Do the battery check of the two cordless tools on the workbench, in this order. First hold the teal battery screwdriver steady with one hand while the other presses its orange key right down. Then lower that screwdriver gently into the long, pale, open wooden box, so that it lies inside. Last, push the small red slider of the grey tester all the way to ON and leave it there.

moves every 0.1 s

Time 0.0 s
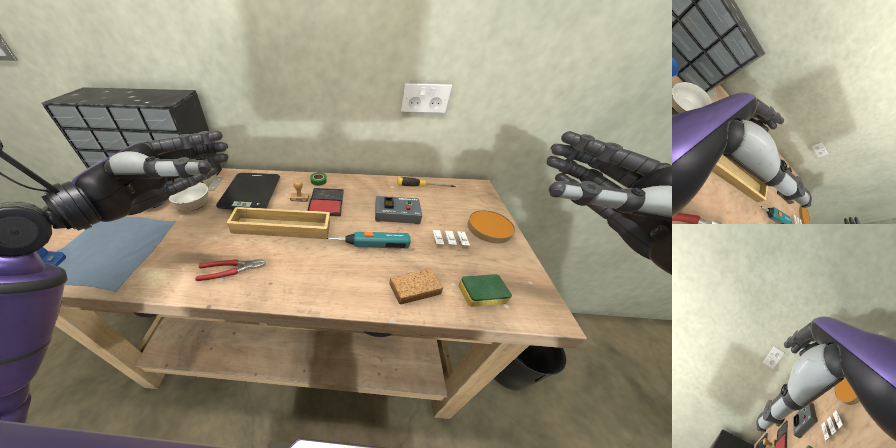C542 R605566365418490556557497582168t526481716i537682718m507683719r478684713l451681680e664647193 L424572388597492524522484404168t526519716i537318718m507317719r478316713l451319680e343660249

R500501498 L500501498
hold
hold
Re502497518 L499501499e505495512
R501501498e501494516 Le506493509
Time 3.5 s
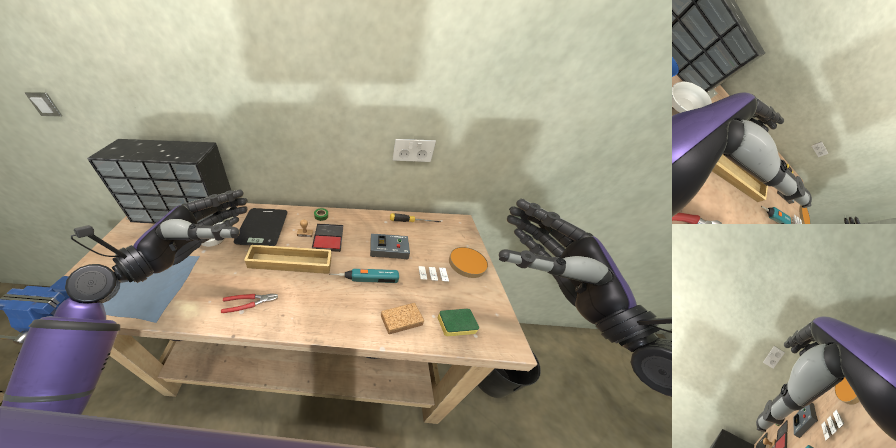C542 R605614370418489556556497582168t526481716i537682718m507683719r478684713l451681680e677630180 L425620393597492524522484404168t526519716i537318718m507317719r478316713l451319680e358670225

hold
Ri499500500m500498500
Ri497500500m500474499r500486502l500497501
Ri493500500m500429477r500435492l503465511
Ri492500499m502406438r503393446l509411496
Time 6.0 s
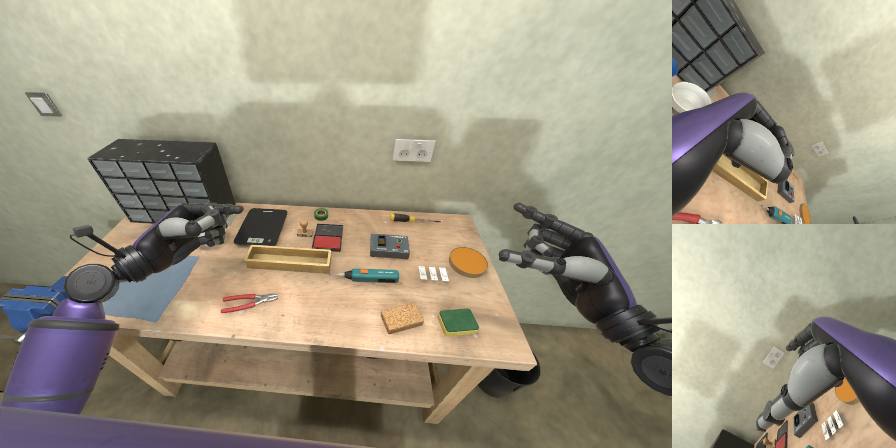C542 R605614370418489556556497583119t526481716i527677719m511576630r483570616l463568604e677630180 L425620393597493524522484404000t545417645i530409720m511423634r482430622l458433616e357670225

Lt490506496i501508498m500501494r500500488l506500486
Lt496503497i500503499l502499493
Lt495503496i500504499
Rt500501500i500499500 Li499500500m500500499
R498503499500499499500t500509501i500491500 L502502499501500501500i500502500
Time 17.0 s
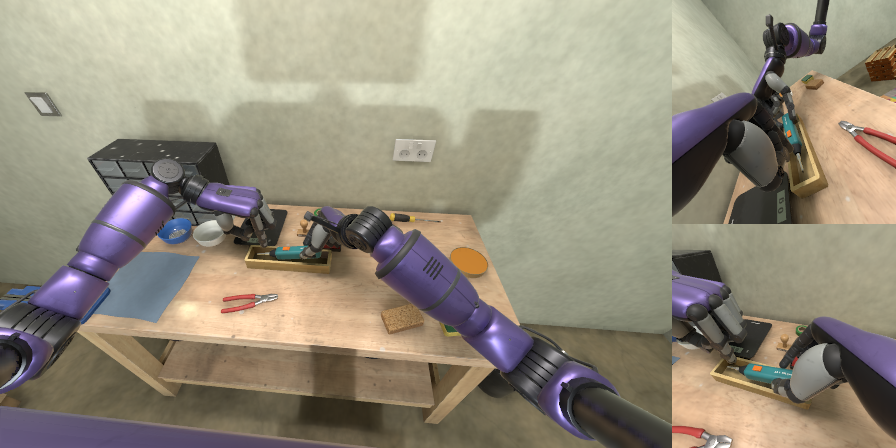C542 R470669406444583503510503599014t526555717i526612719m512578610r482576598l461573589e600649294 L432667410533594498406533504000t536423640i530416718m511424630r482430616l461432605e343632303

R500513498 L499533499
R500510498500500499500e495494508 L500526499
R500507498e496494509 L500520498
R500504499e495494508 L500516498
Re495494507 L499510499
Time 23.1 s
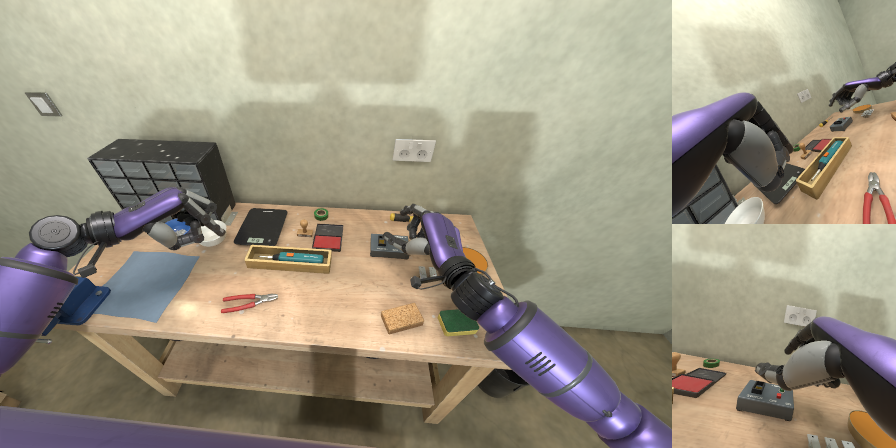C542 R550662415461566564523440576034t595580706i529682714m508599691r482572655l466567620e649656245 L406641397561574527449563442000t536423640i530417718m511424630r482430616l461432605e323646244

Rt502603422i516568457m500668489r488671526l460632543
Rt478566448i512529475r494631470l472624497
Rt484526480i505505495m503519485r500539479l490559481 L499500498
Rt500496505i497485515m500484513r501504496l500516489
Rt498473519i485433545m498417537r501463523l501490508
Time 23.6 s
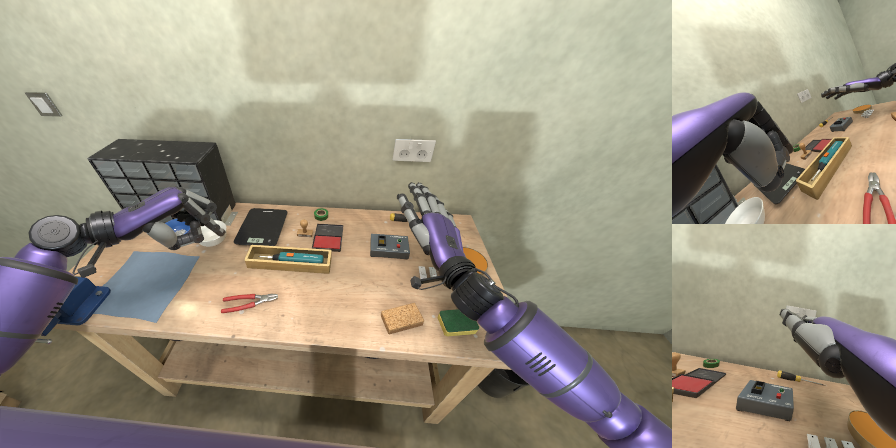C542 R550662415461566564523440576047t605676633i545743679m508756690r470739684l428700662e649656245 L406640397561574527449563442000t536423640i530417718m511424630r482430616l461432605e323646244

Rt478451523i483378547m500345502r506378517l512434520
Rt453432512i491368527m503345443r511338457l528375487
Rt433434491i500402500m505404418r511377413l528384439
Rt436433487i502456493m503471446r506454420l532445424
Rt440435486i501482496m501495484l510492456
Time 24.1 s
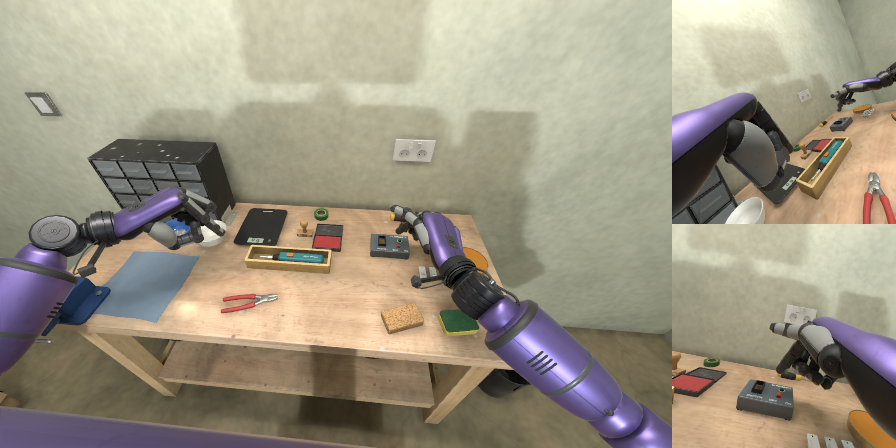C542 R551662415461567563523440577000t601646659i529593720m510577641r482570625l461568618e650656245 L406640397561574527449563442000t536423640i530417718m511424630r482430616l461432605e323646244

Rt441435485i500492498m500499496r500500491
Rt442436484i499492497m500499496l500500497
Rt440433482m500499496
Rt469429472i498494498m500499496
Rm500501495
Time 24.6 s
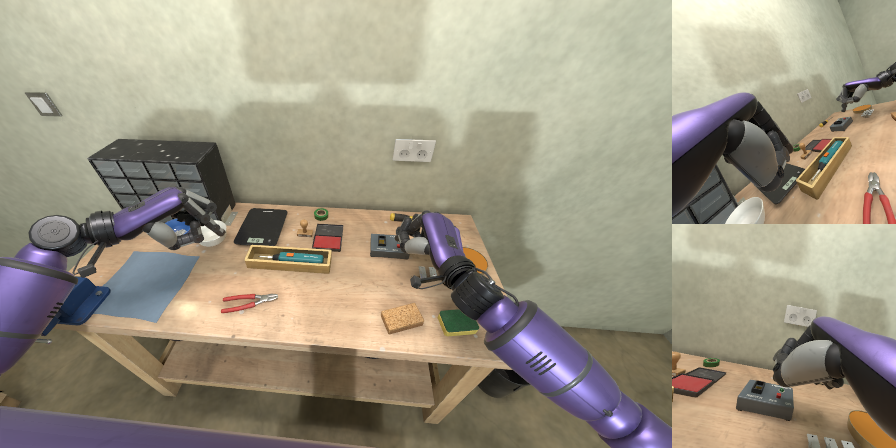C542 R550662415461566564523440577000t558610639i535559707m511575634r482570616l461568604e649656245 L406640397561574527449563442000t536423640i530417718m511424630r482430616l461432605e323646244

Rt486471505
Rt487471503i491527510
Rt488471505i491529510
Ri490530511
Ri488539516
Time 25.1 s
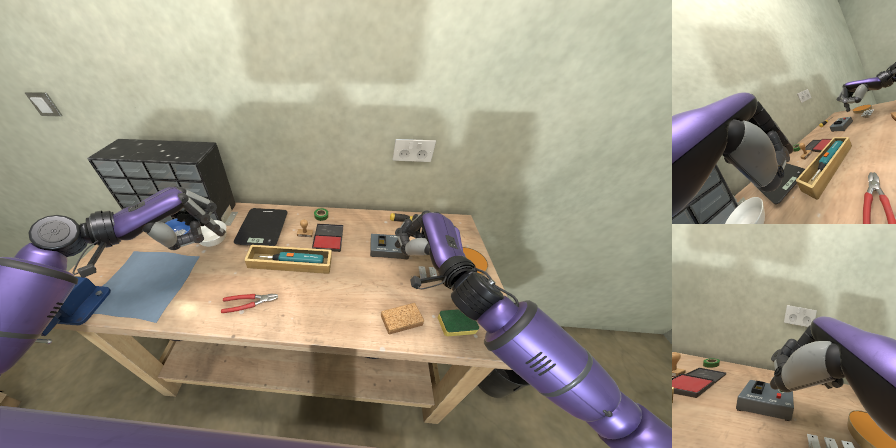C542 R551662415461566564523440576000t557610639i538544696m511577630r482570616l461568604e649656245 L406640397561574527449563442000t536423640i530417718m511424630r482430616l461432605e323646244

Rt488470507
Rt491477508i492517508
Rt505509506i494507500
Rt505504510i496507501
Rt507486521i502507504
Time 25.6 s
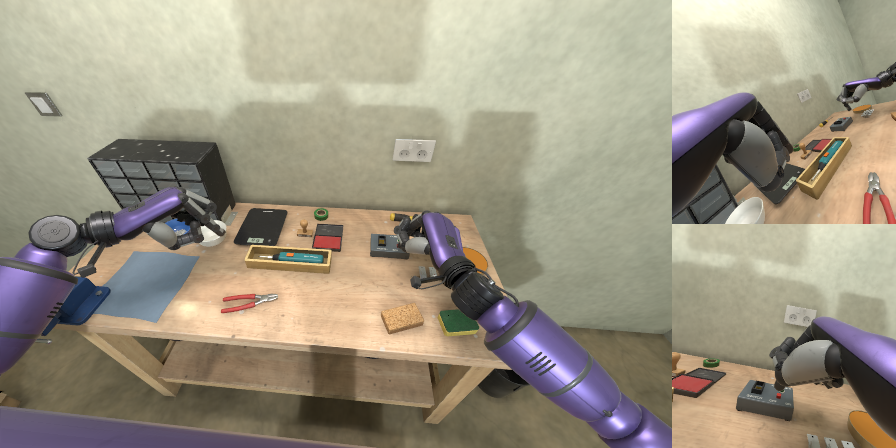C542 R551662415461566564523440576000t562616645i531545691m511577630r482570616l461568604e649656245 L406640397561574527449563442000t536423640i530417718m511424630r482430616l461432605e323646244

Rt506485521i501511508
Rt506484521i502511508
Rt504481519i503511508
Rt504480518i503511507
Rt504478517i502511507
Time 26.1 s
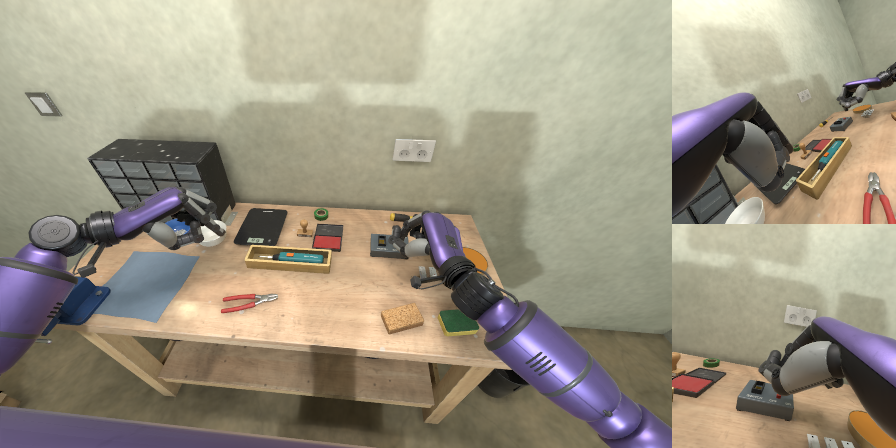C542 R551662415461566564523440576000t571584678i532561702m511577630r482570616l461568604e649656245 L406640397561574527449563442000t536423640i530417718m511424630r482430616l461432605e323646244

Rt504476515i504511507
Rt503475513i503511507
Rt503474512i500512507
Rt502477510i501512506
Rt502484505i501511505
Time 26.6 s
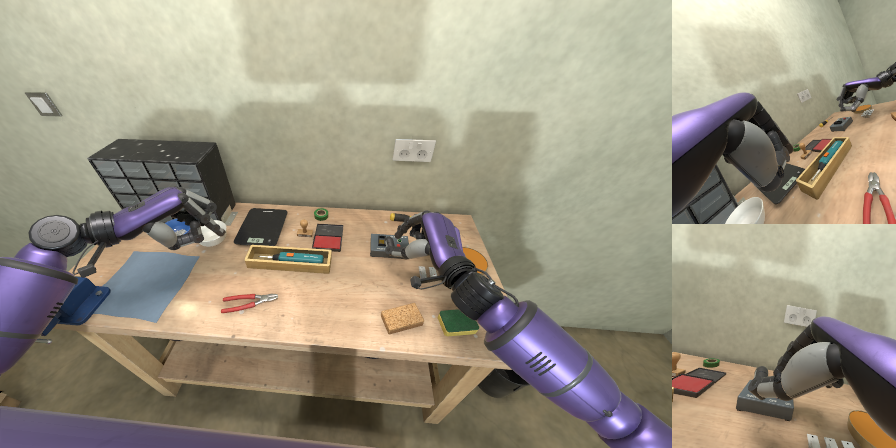C542 R551662415461566564523440576006t576546699i536579712m511577630r482570616l461568604e649656245 L406640397561574527449563442000t536423640i530417718m511424630r482430616l461432605e323646244

Rt501488505i502517507l499500500
Rt491479513i501542512
Rt477459518i496560510l501500500
Rt457450513i491575500
Rt469459504i492558494l502500500
